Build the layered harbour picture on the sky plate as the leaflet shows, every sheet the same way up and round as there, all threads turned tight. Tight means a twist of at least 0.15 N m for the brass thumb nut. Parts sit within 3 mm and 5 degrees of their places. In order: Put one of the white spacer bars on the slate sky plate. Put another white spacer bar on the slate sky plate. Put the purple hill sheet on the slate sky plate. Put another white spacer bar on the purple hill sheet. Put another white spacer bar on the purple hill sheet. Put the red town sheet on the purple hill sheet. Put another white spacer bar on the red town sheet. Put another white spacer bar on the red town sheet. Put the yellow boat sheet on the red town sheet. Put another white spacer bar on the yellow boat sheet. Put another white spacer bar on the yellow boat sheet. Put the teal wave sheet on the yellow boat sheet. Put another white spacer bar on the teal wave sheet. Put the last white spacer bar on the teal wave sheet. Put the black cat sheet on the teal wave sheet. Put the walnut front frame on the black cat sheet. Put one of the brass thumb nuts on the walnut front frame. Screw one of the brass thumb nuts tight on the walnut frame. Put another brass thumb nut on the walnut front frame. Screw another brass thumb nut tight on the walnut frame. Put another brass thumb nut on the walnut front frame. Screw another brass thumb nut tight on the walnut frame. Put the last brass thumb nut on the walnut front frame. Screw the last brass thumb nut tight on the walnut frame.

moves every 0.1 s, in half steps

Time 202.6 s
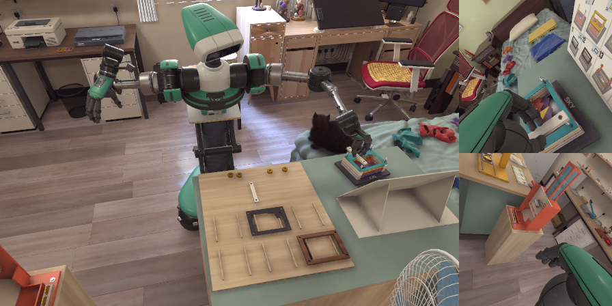C542 R381654485500600500451500413096t515488623i521606624m504606625r487607622l472604602e351662555 L634702479500600500407500464012t515466624i523439625m506439625r490458556l478458551e601654555

L498510500
hold
hold
hold
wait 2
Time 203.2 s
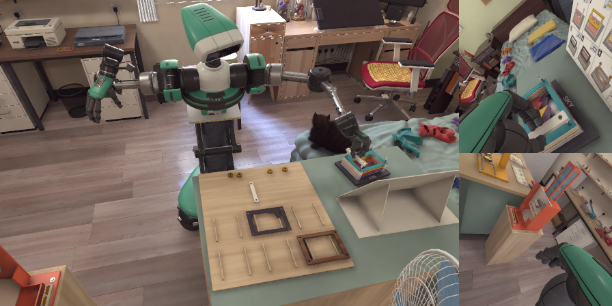C542 R381654485500600500451500413096t515488623i521606624m504606625r487607622l472604602e351662555 L634704479501600500406501465012t515466624i523439625m506439625r490458556l478458551e602654555

Lt501491498r500499500
L500498500
hold
hold
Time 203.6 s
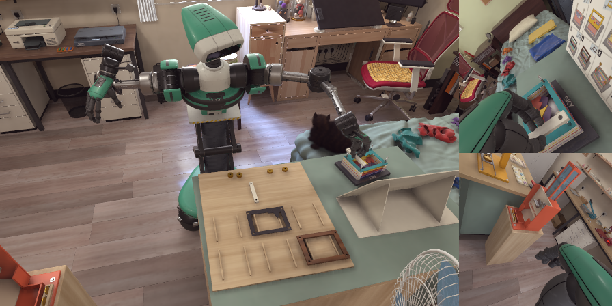C542 R381654485500600500451500413096t515488623i521606624m504606625r487607622l472604602e351662555 L634704479501600500406501465012t515466624i523439625m506439625r490457556l478458551e602654555

hold
L502504500
L502508500
L500512502
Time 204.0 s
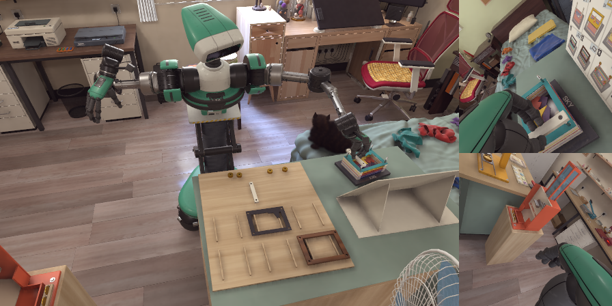C542 R381654485500600500451500413096t515488623i521606624m504606625r487607622l472604602e351662555 L634705479501600500406501465012t515466624i523439625m506439625r490457556l478458551e602654555

L500510502
L500506500
L500502500
hold
hold
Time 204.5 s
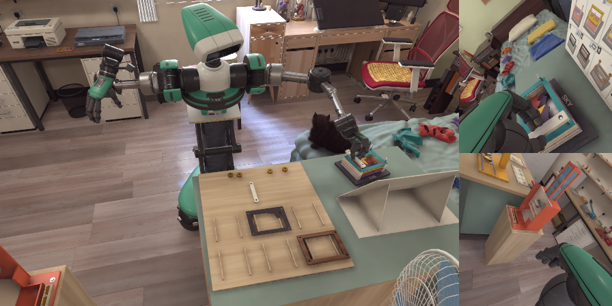C542 R381654485500600500451500413096t515488623i521606624m504606625r487607622l472604602e351662555 L634706479501600500406501465012t515466624i523439625m506439625r490457556l478458551e602655555

hold
L500504502
L500522502
L500536500
L500532500
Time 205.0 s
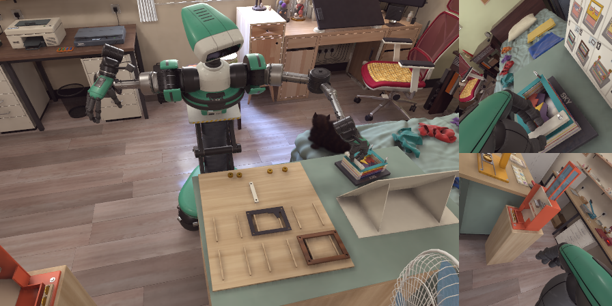C542 R381654485500600500451500413096t515488623i521606624m504606625r487607622l472604602e351662555 L634710479501600500406501465012t515466624i523439625m506439625r490457556l478458551e602656555

L500518500
L500506500
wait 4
Lt501493498i500504499m499504499
Lt500498500i500501500m500501500
Lt500501500i500499500m500499500
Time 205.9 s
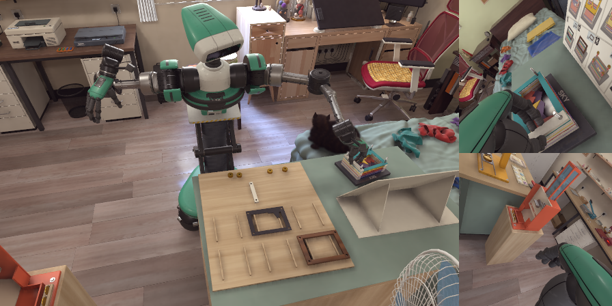C542 R381654485500600500451500413096t515488623i521606624m504606625r487607622l472604602e351662555 L634713479501600500406501465012t515466624i524439625m506439625r490457556l478458551e602657555

Lt500501500i500499500
Lt500502500i500498500m500498500
Lt500502500i500497500m500497500
Lt500503500i500496500m500496500
Lt500504500i500498500r500501502l500501502
Li500499500r500500504l501502505
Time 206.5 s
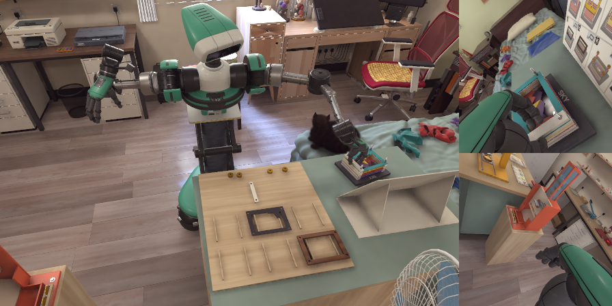C542 R381654485500600500451500413096t515488623i521606624m504606625r487607622l472604602e351662555 L634713479501600500406501465021t515471625i524435625m506435625r490457556l478459551e602657555

Lr500501504l500501504
Lr500502506
L500498500i500499500l500500502
L500496500r500501504
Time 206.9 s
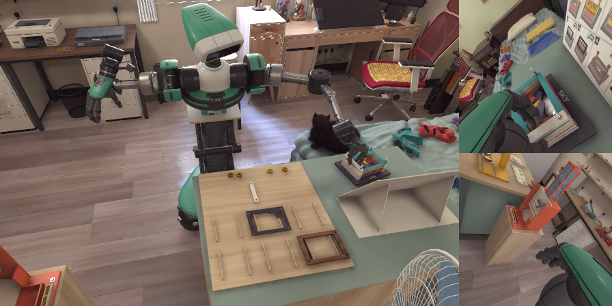C542 R381654485500600500451500413096t515488623i521606624m504606625r487607622l472604602e351662555 L634713479501600500406501465023t515473625i524434625m506434625r490460563l478460556e602657555

L500486500
L500472500r500500502l500500502e500486502
L494448498e500480500
Re500498502 L482430495e498478498
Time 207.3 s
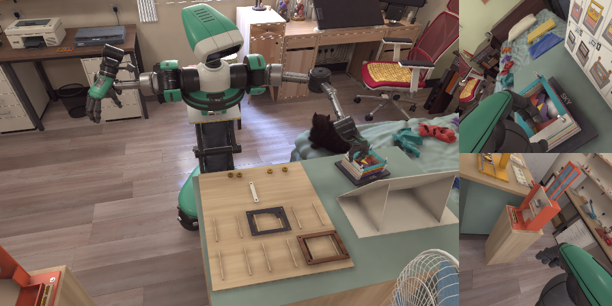C542 R381654485500600500451500413096t515488623i521606624m504606625r487607622l472604602e351663555 L634707479501600500406501465024t515473625i524434625m506434625r490460566l478460558e602654555

L447434488500502502500l501500501e493478490
Re500494506 L412452478500504502500
L390478472502506500500
L383494466502506500500l500501501e481496459
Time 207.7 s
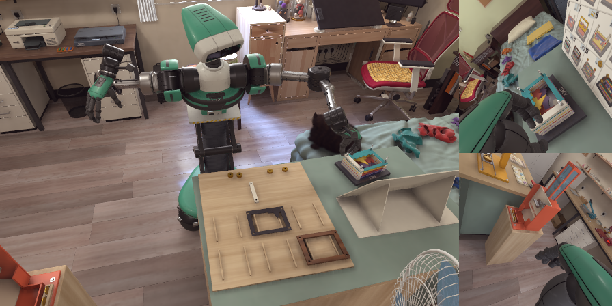C542 R381654486500600500451500413096t515488623i521606624m504606625r487607622l472604602e351662556 L621697476500600499406500466024t515473625i524434625m506434625r490460566l479460559e600652551

L381496464500506500500e477488458
L379498469500506502500e470478452
L379498469500506502500e460460445
L381498468500506500500e452446445
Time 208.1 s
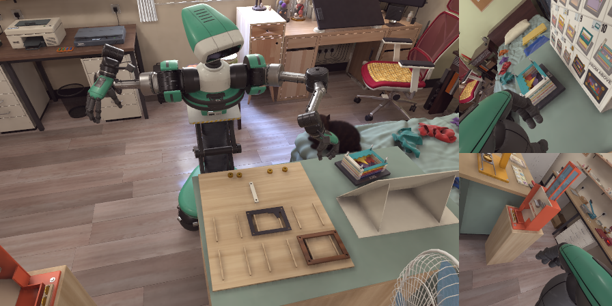C542 R381654485500600500451500413096t515488623i521606624m504606625r487607622l472604602e351662556 L593697467500600500404500471024t515473625i524434625m506434625r490460566l478461560e594647541

Re502500502 L381498468502506500500e440440444
L381500468502506502500e434450445
L381504468500506502500e434468447
L383512468500506502500e426478443
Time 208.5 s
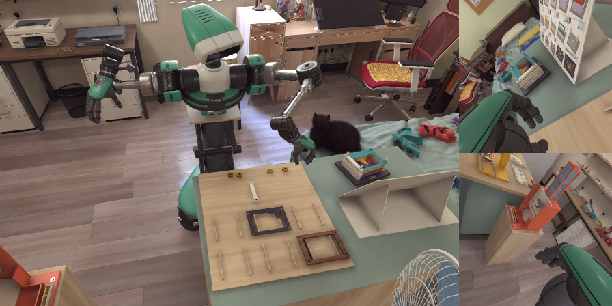C542 R381654485500600500451500413096t515488623i521606624m504606625r487607622l472604602e351662555 L568697461501600500403501475024t515473625i524434625m506434625r490460566l478461560e580637529

L383520468500506500500e422490443
L386532470500506500500e422506445
L390542470500506502500e424520451
L394550470498506502500
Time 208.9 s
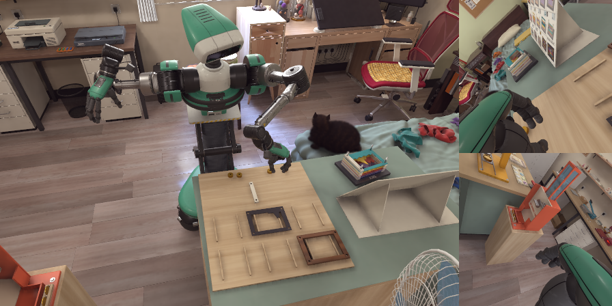C542 R381654485500600500451500413096t515488623i521606624m504606625r487607622l472604602e351662556 L544703454500600501402501479024t515473625i524434625m506434625r490460566l478461560e564637518

L402552473
L414550478498504500500
L439550484500504500500
L461552489
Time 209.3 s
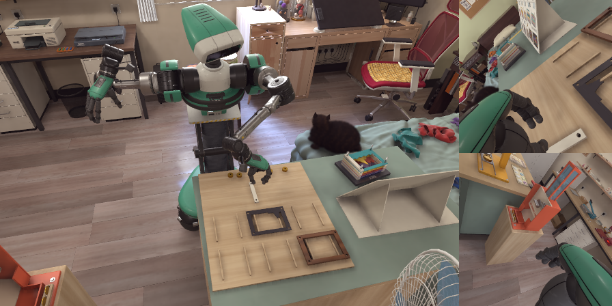C542 R380654485500600500451500413096t515488623i521606624m504606625r487607622l472604602e351662556 L526714449501600501402501482024t515473625i524434625m506434625r490460566l478461560e549645510

L482544495
L494532498
L500516500e498502500
L500506500
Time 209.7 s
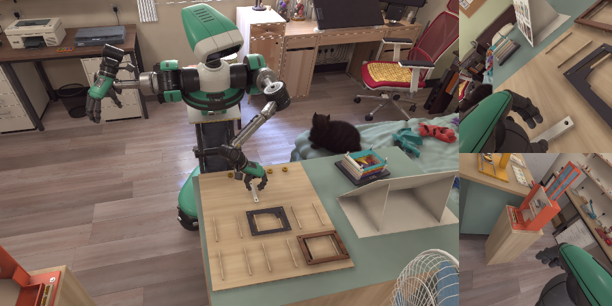C542 R381654485500600500451500413096t515488623i521606624m504606625r487607622l472604602e351662556 L524721448500600501402500482024t515473625i524434625m506434625r490460566l478461560e546649509

hold
hold
L498504500
L498510500
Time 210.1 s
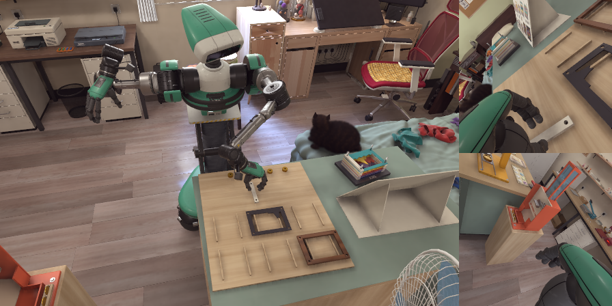C542 R381654485500600500451500413096t515488623i521606624m504606625r487607622l472604602e351662556 L524722448500600500402500482024t515473625i524434625m506434625r490460566l478461560e546649509

L498516500
L500518500
L500516500
L500512500
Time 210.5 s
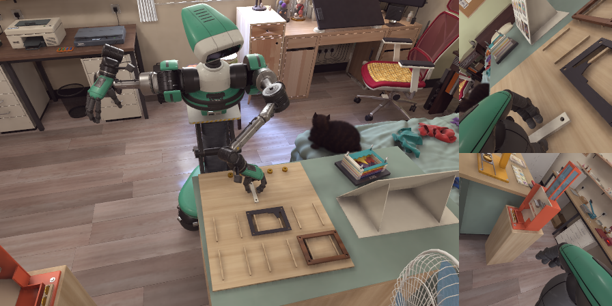C542 R381654485500600500451500413096t515488623i521606624m504606625r487607622l472604602e351662556 L523725448500600501402500483024t515473625i524434625m506434625r490460566l478461560e545651509

L500506500
hold
hold
Lt500494500i500504500m500505500
hold
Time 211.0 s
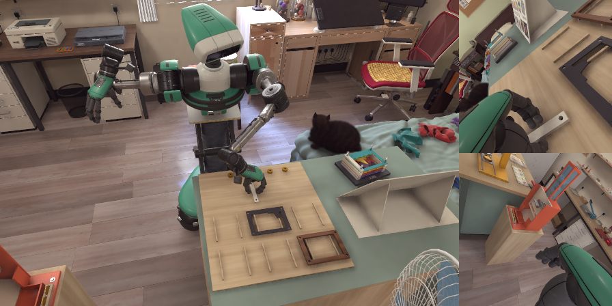C542 R381654485500600500451500413096t515488623i521606624m504606625r487607622l472604602e351662556 L523726448500600500402500483022t515472625i524434625m506435625r490460566l478461560e545652509

Lt500494500i500504500m500505500
Lt500496500i500504500m500504500
Lt500499499i500504500m500501500
Lt500496499i499500500m500501499
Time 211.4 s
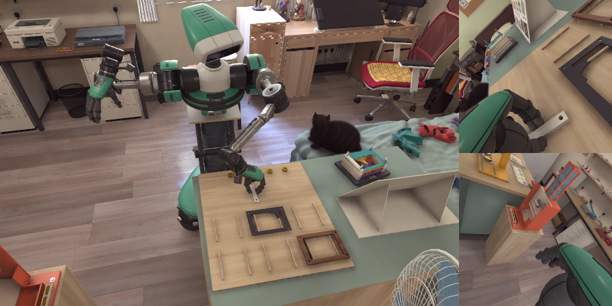C542 R381654485500600500451500413096t515488623i521606624m504606625r487607622l472604602e351662556 L523726448500600500402500482014t515468625i524439625m506439626r490460566l478461560e545652509

Lt501492497i499501499m500503498r500500498l501499499
Lt501487497i499502499m500505498r500500497l501500497
Lt501488496i500504498l501500497
Lt501490497r500500497l501500497
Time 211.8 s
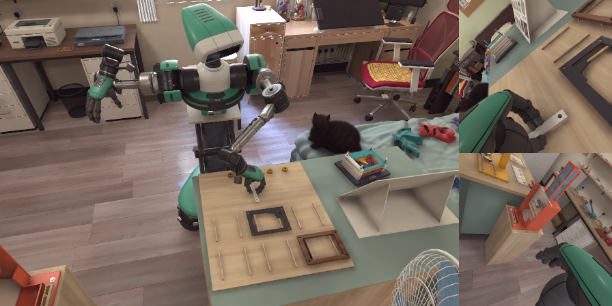C542 R381654485500600500451500413096t515488623i521606624m504606625r487607622l472604602e351662556 L523726448500600500402500482012t515465624i523438625m507439625r490460563l479461557e545652508

Li499505499m499506498r500500497l501500497
Li499505499
Lr500500497l500500498
L500494500
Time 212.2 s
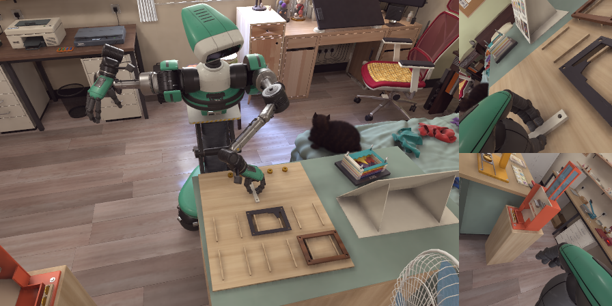C542 R381654485500600500451500413096t515488623i521606624m504606625r487607622l472604602e351662556 L523726448500600500402500482012t515466624i523438625m506439625r490460560l479461554e545652508

L502482502t500490497r500499497l500500498
L512460505
L529440510
L555432516500498502500r500499498l500499499e554450522
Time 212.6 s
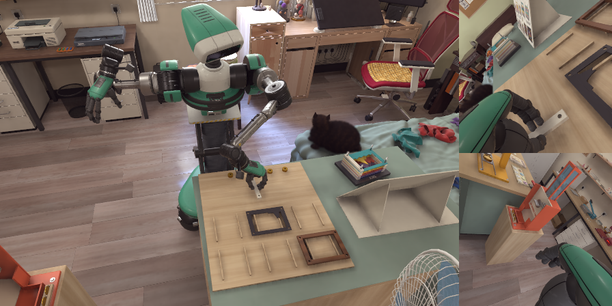C542 R380654485500600500451500413096t515488623i521606624m504606625r487607622l472604602e351662556 L526719449500600500402500482012t515466624i523438625m506439625r490459558l479461553e549648510

L588436526500496500500
L609444532500496500500
L615448536500496500500r499498499l500499499
L617452536500496500500e582470556
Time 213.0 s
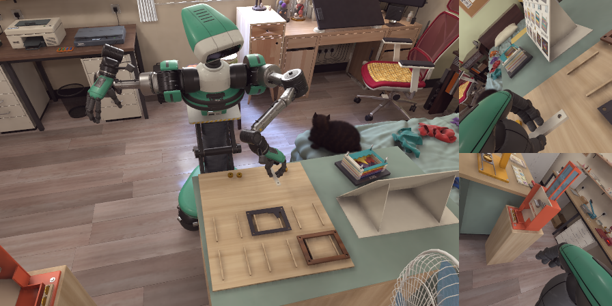C542 R381654485500600500451500413096t515488623i521606624m504606625r487607622l472604602e351662556 L546707455500600499402500480012t515466624i523438625m506439625r490458556l478460551e567639519

L617456536502494500500e577476561
L617464536502494500500e571486561
L621474535502494500500e565492562
L623484537e561498564
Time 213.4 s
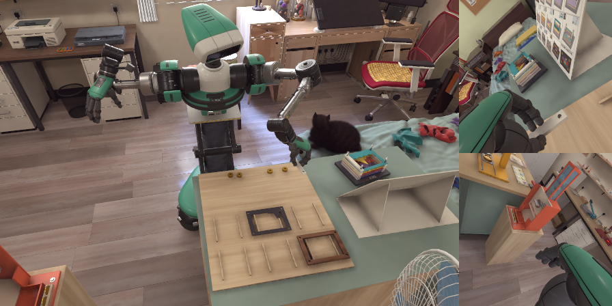C542 R381654485500600500451500413096t515488623i521606624m504606625r487607622l472604602e351662556 L571699462499600500403499476012t515466624i523438625m506439625r490457556l478459551e582635532

L625492537500496500500e557504564
L625496535500494498500
L623500537500494498500
L623502537500494498500
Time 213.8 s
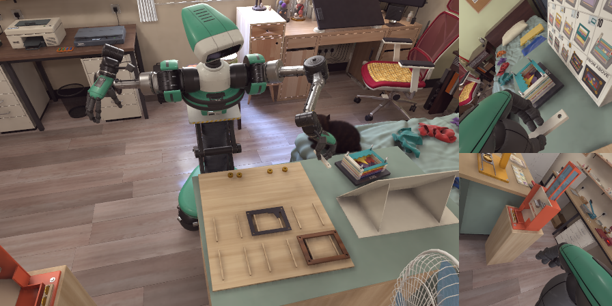C542 R381654485500600500451500413096t515488623i521606624m504606625r487607622l472604602e351662556 L597698470499600500404499473012t515466624i523438625m506439625r490457556l478459551e593637545

L623500537500494500500t499491497m500506497l500499500e532514552
L623498535500494500500
L623498535
L623500537500496498500e523530534
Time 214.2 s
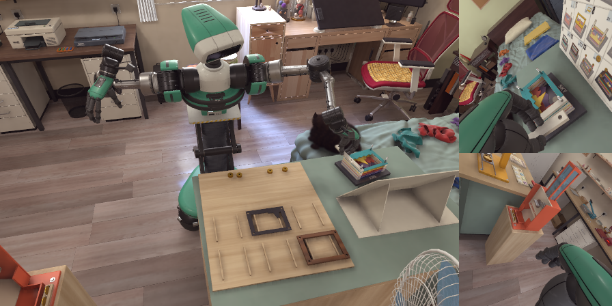C542 R381654485500600500451500413096t515488623i521606624m504606625r487607622l472604602e351662556 L623698478499600500405499470012t514466624i523439625m506440625r490457556l478458551e599641556

L623500537500494498500
L625500537500494498500
L625500535498496498500
L615502532498496498500
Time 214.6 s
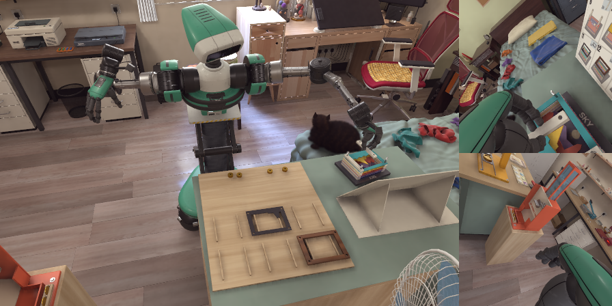C542 R381654485500600500451500413096t515488623i521606624m504606625r487607622l472604602e351662556 L649698486499600500406499466012t514466624i523439625m506440625r490457556l478458551e602646560

L602502529500496498500
L574506521500496498500
L541514511
L516516501
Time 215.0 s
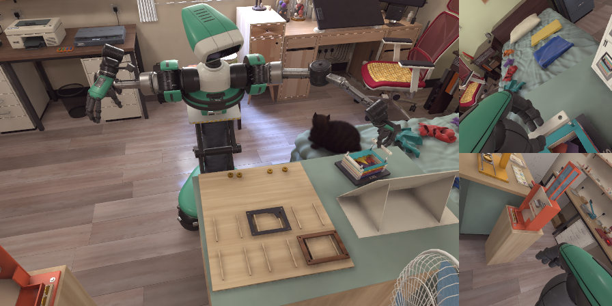C542 R381654485500600500451500413096t515488623i521606624m504606625r487607622l472604602e351662556 L665700491499600500407499464012t514466624i523439625m506440625r490457556l478458551e602648558

hold
hold
hold
hold
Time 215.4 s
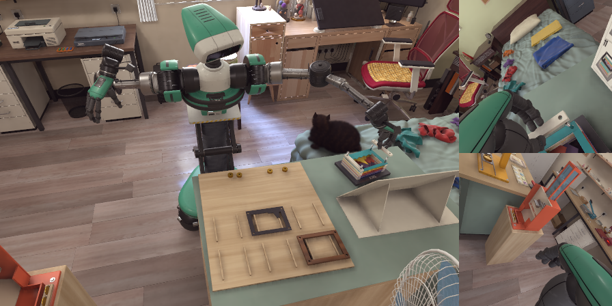C542 R381654485500600500451500413096t515488623i521606624m504606625r487607622l472604602e351662556 L666701491500600500407500464012t514466624i523439625m506440625r490457556l478458551e602648558

L498504500
L498508500500502498500
L496510498
L496508498500502498500
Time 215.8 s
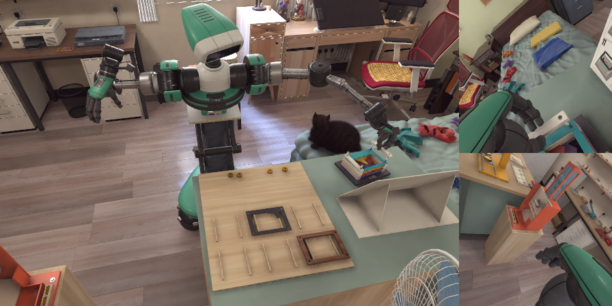C542 R381654485500600500451500413096t515488623i521606624m504606625r487607622l472604602e351662556 L665703491501600500406501465012t514466624i523439625m506440625r490457556l478458551e602649558

L498506500
hold
hold
hold
L500504500
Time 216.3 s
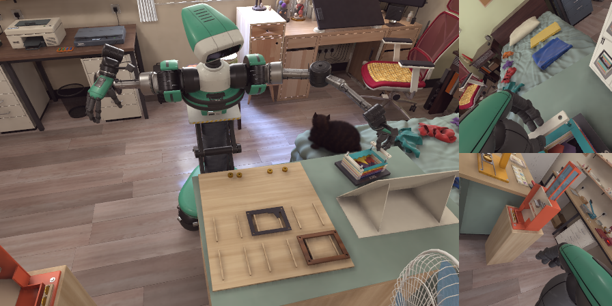C542 R381654485500600500451500413096t515488623i521606624m504606625r487607622l472604602e351662556 L665704491501600500406501465012t514466624i523439625m506440625r490457556l478458551e602649559

L500510500
L500512500t501490498
L500512500
hold
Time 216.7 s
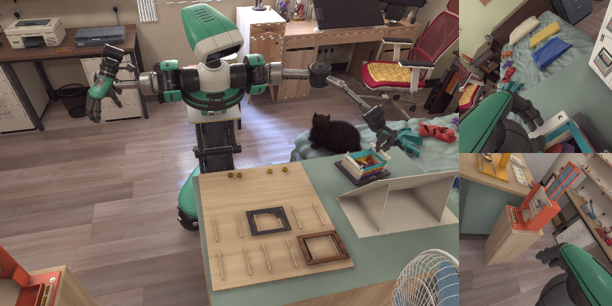C542 R381654485500600500451500413096t515488623i521606624m504606625r487607622l472604602e351662556 L665706491501600500406501465012t515466625i523439625m506440625r490457556l478458551e602650559

hold
hold
L500500500498500502500
L500506502496502504500
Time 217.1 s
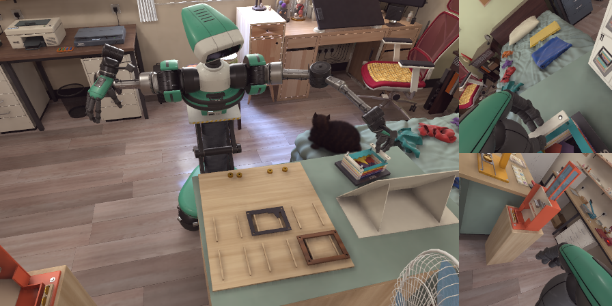C542 R381654485500600500451500413096t515488623i521606624m504606625r487607622l472604602e351662556 L665706491501600500406501465012t515466625i523439625m506440625r490457556l478458551e602650559

L500522502
L500534500
L500530500
L500518500
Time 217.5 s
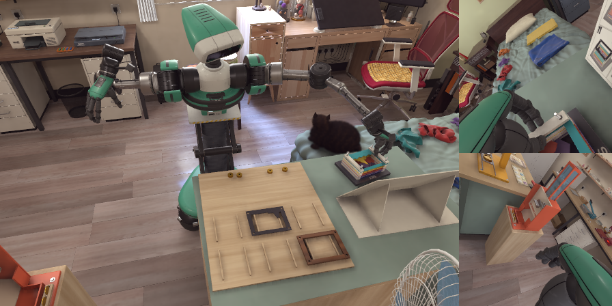C542 R381654485500600500451500413096t515488623i521606624m504606625r487607622l472604602e351662556 L665712491499600498406499466012t515466625i523439625m506440625r490457556l478458551e603652559

hold
L500502500
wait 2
Lt500495498i500502499m500502499
Lt501500500i500500501m500501500
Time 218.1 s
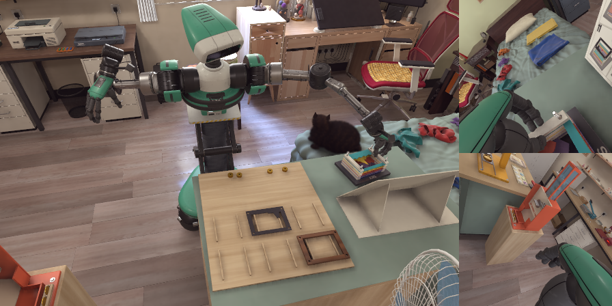C542 R381654485500600500451500413096t515488623i521606624m504606625r487607622l472604602e351662556 L665713491500600498406499466012t515467625i523439625m506440625r490457556l478458551e603652559

Lt500501500i500499500m500499500
Lt500502500i500498500m500498500
L500500500t500502500i500498500m500497500
Lt500503500i500497500m500497500
Lt500505500i500496500m500496500r500502504l501502502
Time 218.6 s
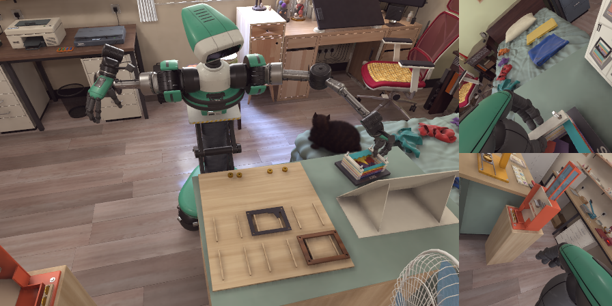C542 R381654485500600500451500413096t515488623i521606624m504606625r487607622l472604602e351662556 L665713491499600498406499466018t515470625i523436625m506436625r490457556l478458551e603652559

Li500498500r500501504l500501503
Lr500502507l501502506
Lt500500499l501501504
Lr500500503
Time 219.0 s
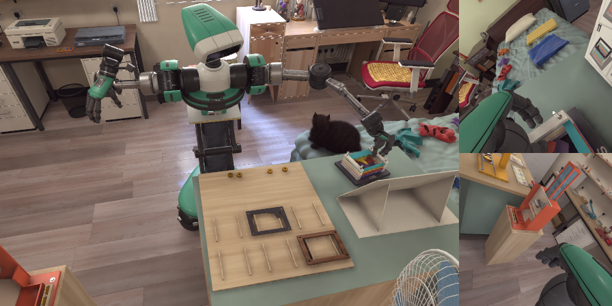C542 R381654485500600500451500413096t515488623i521606624m504606625r487607622l472604602e351662556 L665713491500600498406499466024t515473625i523434625m506434625r490459562l478460556e603652559

L500498500r500500502l500500502
L500492500r500500502
L500482500l500500502
L498466500r500500502
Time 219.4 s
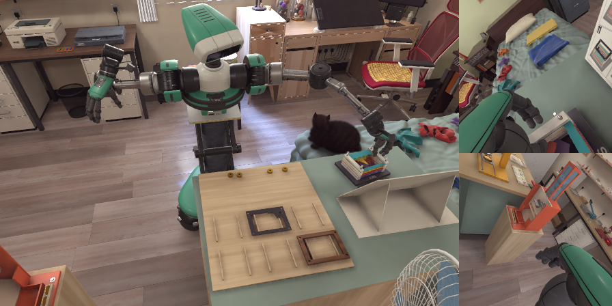C542 R381654485500600500451500413096t515488623i521606624m504606625r487607622l472604602e351662556 L665711491500600498406499466024t515473624i523434625m506434625r490459565l478461558e603652559

L496446500
L477434490500508500500l501500501
L446438474502520498500
L419458462502530498500r500501500
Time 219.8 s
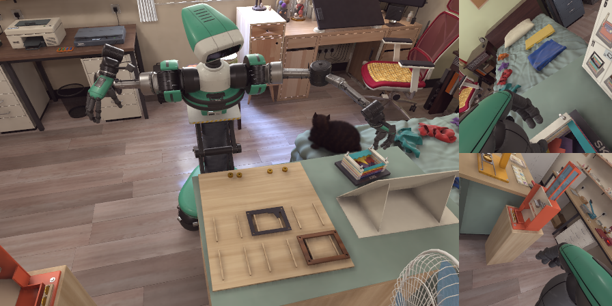C542 R381654485500600500451500413096t515488623i521606624m504606625r487607622l472604602e351662556 L660699488500600498404499472024t515473624i523434625m506434625r490459566l479461560e603649561

L404480453502536500500
L398496449502538500500
L398502447502538500500e496492498
L406502453500536502500e496486494
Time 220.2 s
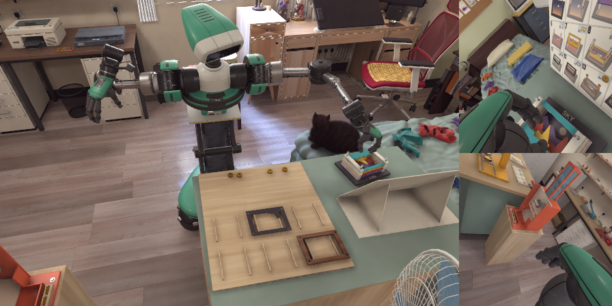C542 R381654485500600500451500413096t515488623i521606624m504606625r487607622l472604602e351662556 L640697478501600500400501498024t515473624i523434625m506434625r490460566l479461560e603648563

L419500460500530502500e495488492
L438500470500524502500e497496490
L459502481500516502500
L479502489500508500500
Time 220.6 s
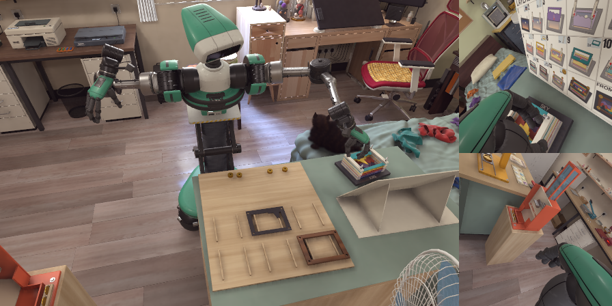C542 R381654485500600500451500413096t515488623i521606624m504606625r487607622l472604602e351662556 L626697471500600500401500516024t515473624i523434625m506434625r490460566l479461560e603647561

hold
hold
L500498500
hold
Lt500501501i500497501m500501500
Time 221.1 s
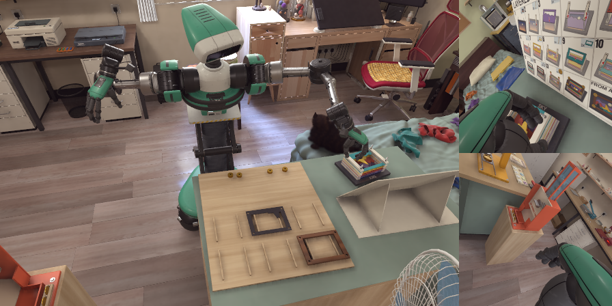C542 R381654485500600500451500413096t515488623i521606624m504606625r487607622l472604602e351662556 L625697470500600500402500517024t515473624i523434625m506434625r490460566l479461560e602646561

Lt500509502i499488502m499507496
Lt500523502i497474502m499518478
Lt500533499i493467498m500520463
Lt500530497i493473496m500512460
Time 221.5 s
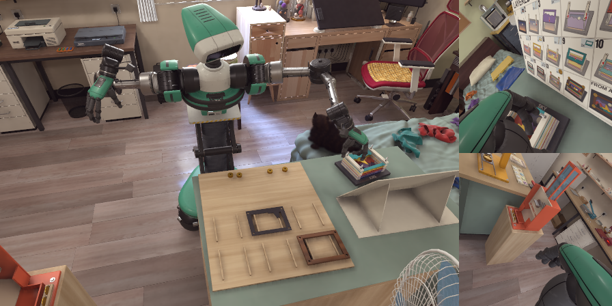C542 R381654485500600500451500413096t515488623i521606624m504606625r487607622l472604602e351662556 L625697470500600500402500517048t515493626i521409628m505452603r490460566l479461560e602646561

Li498485497m501505473
Lt501508498i498495498m501500488
Lm500501495
hold
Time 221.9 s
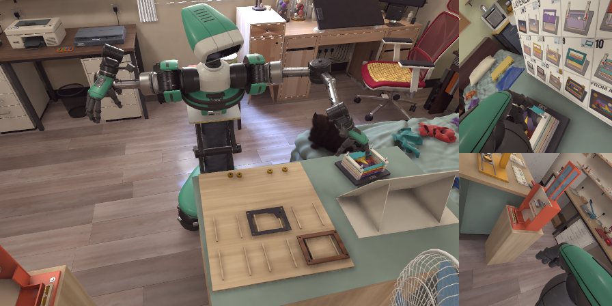C542 R381654485500600500451500413096t515488623i521606624m504606625r487607622l472604602e351662556 L625697470500600500402500517071t515512623i516395624m506456575r490460566l479461560e602646561

hold
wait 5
L488502495500504500500t500491502i500510502
L473506486500510500500t500486502i500516502
L448514474500520500500t500485499i500517496
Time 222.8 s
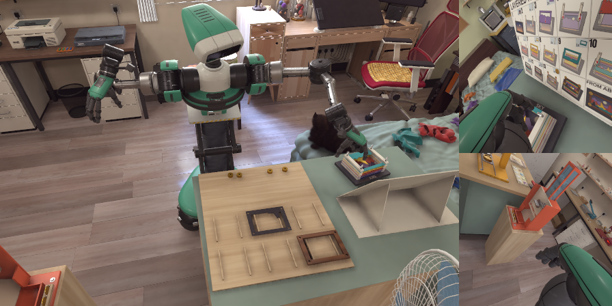C542 R381654485500600500451500413096t515488623i521606624m504606625r487607622l472604602e351662556 L623698470500600500402500519064t515508624i515400625m506456575r490460566l479461560e602647560

L423518461500530500500t500488494i500513490
L402524451500538500500t499490488i500511483
L390526446500542500500t501489484i501510487e481488461
L386530442500542500500t501490488i501510493
